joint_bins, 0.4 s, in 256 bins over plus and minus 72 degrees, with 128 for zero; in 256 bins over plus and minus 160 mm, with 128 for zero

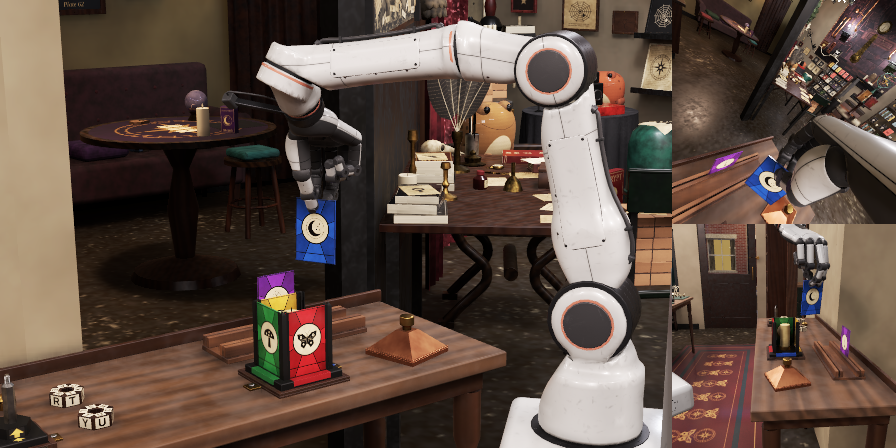R joints 8 5 93 -74 99 64, 539 -238 276, 1 -10 -99, -11 -99 10, 0, tips 25 65 172, 31 84 176, 6 81 173, -14 57 94, -30 56 85. Torso joints 414. Camera 29 1544 664, 25 -94 -22, -97 -25 -1

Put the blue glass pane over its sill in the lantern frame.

113 140 116 106 181 140 0 128 128 128 128 128 128 128 128 128 128 128 128 128 128 128 128
